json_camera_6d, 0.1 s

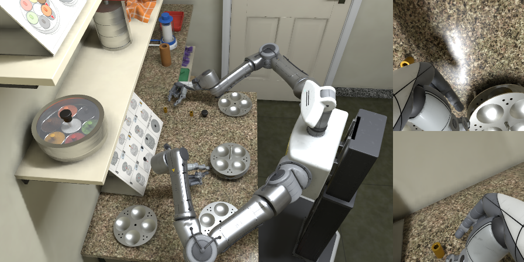R -124 -154 1744, -53 82 21, -65 -56 51, 17, tips 15 27 134, 16 73 135, 7 47 80, -11 43 71. L 39 166 1407, 91 -11 39, 17 -76 -62, 4, tips 16 -36 134, 17 -65 135, 7 -47 80, -11 -44 71. Base. Camera 2141, -4 -64 -77
{"right": {"position": [-0.124, -0.154, 1.744], "rotation": [-0.539, -0.133, -0.832, -0.654, -0.557, 0.512], "gripper": 0.017, "thumb": [0.015, 0.027, 0.134], "index": [0.016, 0.073, 0.135], "middle": [0.007, 0.047, 0.080], "ring": [-0.011, 0.043, 0.071]}, "left": {"position": [0.039, 0.166, 1.407], "rotation": [-0.367, -0.638, 0.677, 0.173, -0.762, -0.624], "gripper": 0.004, "thumb": [0.016, -0.036, 0.134], "index": [0.017, -0.065, 0.135], "middle": [0.007, -0.047, 0.080], "ring": [-0.011, -0.044, 0.071]}, "base": [0.000, 0.000, 0.000]}

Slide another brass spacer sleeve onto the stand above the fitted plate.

{"right": {"position": [-0.126, -0.153, 1.745], "rotation": [-0.532, -0.136, -0.836, -0.651, -0.565, 0.507], "gripper": 0.017, "thumb": [0.014, 0.027, 0.134], "index": [0.016, 0.074, 0.135], "middle": [0.007, 0.047, 0.080], "ring": [-0.011, 0.043, 0.071]}, "left": {"position": [0.039, 0.166, 1.406], "rotation": [-0.367, -0.638, 0.677, 0.173, -0.762, -0.624], "gripper": 0.004, "thumb": [0.016, -0.036, 0.134], "index": [0.017, -0.065, 0.135], "middle": [0.007, -0.047, 0.080], "ring": [-0.011, -0.044, 0.071]}, "base": [0.000, 0.000, 0.000]}
